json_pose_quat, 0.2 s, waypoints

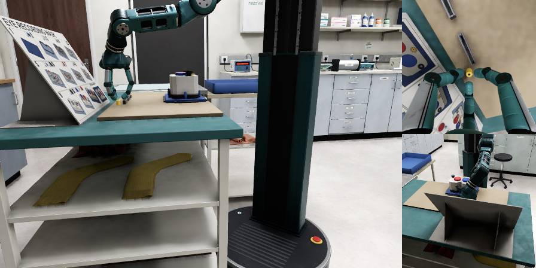R 462 -402 907, 0 0 -100, 16 99 0, 24, tips 0 -21 152, 18 10 152, -17 10 152. Base. Camera 1046 402 1014, -77 -58 -26, -60 80 -1
{"arm": {"position": [0.462, -0.402, 0.907], "rotation": [0.000, 0.080, 0.997, 0.001], "gripper": 0.024, "thumb": [0.000, -0.021, 0.152], "index": [0.018, 0.010, 0.152], "middle": [-0.017, 0.010, 0.152]}, "base": [0.000, 0.000, 0.000]}

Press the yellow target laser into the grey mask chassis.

{"arm": {"position": [0.462, -0.402, 0.895], "rotation": [0.001, 0.080, 0.997, 0.000], "index": [0.017, 0.010, 0.153], "middle": [-0.018, 0.010, 0.153]}}
